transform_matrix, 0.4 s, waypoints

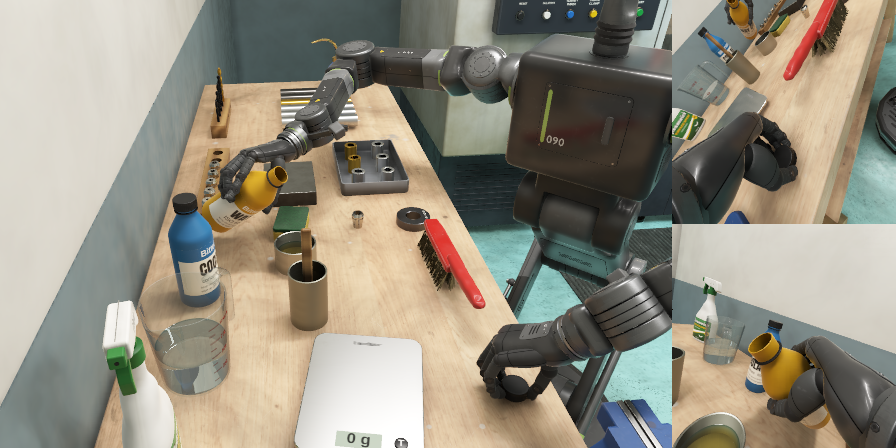R 552 -422 128, 65 20 -74, 75 -31 58, 62, tips 15 11 124, 19 95 127, 5 82 126, -13 87 122, -28 88 110. L 551 113 16, 0 0 -100, -11 99 0, 29, tips 15 -23 124, 21 -66 125, 4 -68 125, -12 -59 121, -27 -63 109. Camera 1147 271 642, -65 -54 -53, -63 77 -1
right matrix: 0.114 0.753 0.648 0.552 0.930 -0.311 0.198 -0.422 0.351 0.580 -0.735 0.128; gripper: 0.062; thumb: 0.015 0.011 0.124; index: 0.019 0.095 0.127; middle: 0.005 0.082 0.126; ring: -0.013 0.087 0.122; little: -0.028 0.088 0.110
left matrix: -0.994 -0.108 -0.002 0.551 -0.108 0.994 0.003 0.113 0.002 0.004 -1.000 0.016; gripper: 0.029; thumb: 0.015 -0.023 0.124; index: 0.021 -0.066 0.125; middle: 0.004 -0.068 0.125; ring: -0.012 -0.059 0.121; little: -0.027 -0.063 0.109

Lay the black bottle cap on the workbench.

right matrix: 0.110 0.745 0.658 0.551 0.956 -0.261 0.136 -0.426 0.273 0.614 -0.740 0.122; gripper: 0.047; thumb: 0.020 0.062 0.108; index: 0.019 0.077 0.129; middle: 0.005 0.071 0.123; ring: -0.013 0.084 0.122
left matrix: -0.994 -0.108 -0.002 0.551 -0.108 0.994 0.003 0.113 0.001 0.003 -1.000 0.016; gripper: 0.031; thumb: 0.015 -0.022 0.125; index: 0.021 -0.067 0.126; middle: 0.004 -0.069 0.125; ring: -0.012 -0.061 0.121; little: -0.027 -0.065 0.109
